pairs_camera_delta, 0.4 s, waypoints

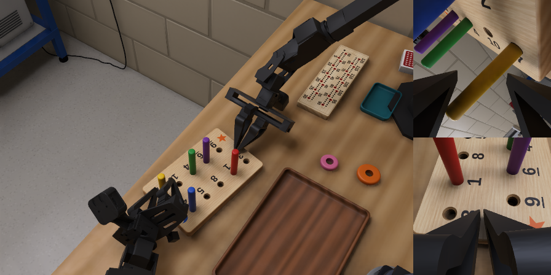R 69 19 901, -45 86 23, -80 -50 34, 3. L -85 94 808, 13 -60 79, -74 48 48, 44. Camera 771, -1 -59 -81

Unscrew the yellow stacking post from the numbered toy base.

R: position x=+0 y=+0 z=+0 grip=+1 | L: position x=-3 y=-14 z=-14 rotation rx=+7.9 ry=-5.9 rz=+24.4 grip=-1
